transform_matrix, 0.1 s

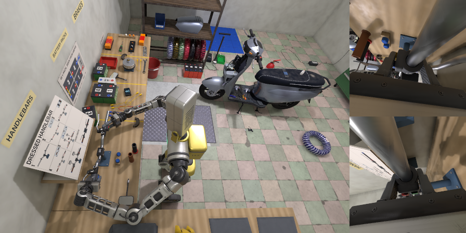R 557 -190 160, 76 65 -2, -2 0 -100, 41. L 555 173 157, 0 -67 -75, 100 -1 1, 53. Base. Camera 200 466 1353, -12 -54 -83, -99 4 12
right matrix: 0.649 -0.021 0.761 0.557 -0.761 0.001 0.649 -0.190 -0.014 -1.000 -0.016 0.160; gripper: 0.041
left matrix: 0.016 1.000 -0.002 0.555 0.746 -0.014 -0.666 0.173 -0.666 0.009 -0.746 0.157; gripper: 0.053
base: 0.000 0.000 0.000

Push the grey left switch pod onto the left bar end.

right matrix: 0.655 -0.021 0.755 0.558 -0.755 0.000 0.655 -0.191 -0.014 -1.000 -0.016 0.159; gripper: 0.061
left matrix: 0.016 1.000 -0.002 0.556 0.746 -0.013 -0.666 0.174 -0.666 0.009 -0.746 0.156; gripper: 0.073
